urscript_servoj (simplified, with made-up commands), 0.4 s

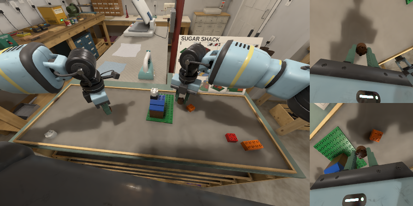R joints 120 16 -95 81 -85 87 82, 545 -53 73, -1 0 -100, -31 -95 0, 30. L joints 124 59 -97 121 -86 89 13, 427 269 81, 0 1 -100, -74 -67 0, 31. Torso joints 417. Base. Head 10 49. Camera 186 13 441, 65 11 -75, 17 -99 0
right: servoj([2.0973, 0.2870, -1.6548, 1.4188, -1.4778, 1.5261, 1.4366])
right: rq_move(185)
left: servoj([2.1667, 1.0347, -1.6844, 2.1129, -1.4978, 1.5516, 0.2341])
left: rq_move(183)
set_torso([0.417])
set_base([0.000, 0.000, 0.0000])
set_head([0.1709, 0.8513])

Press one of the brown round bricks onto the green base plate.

right: servoj([2.0703, 0.0163, -1.6489, 0.9658, -1.4817, 1.5362, 1.3110])
right: rq_move(255)
left: rq_move(255)
set_base([0.000, 0.000, 0.0001])
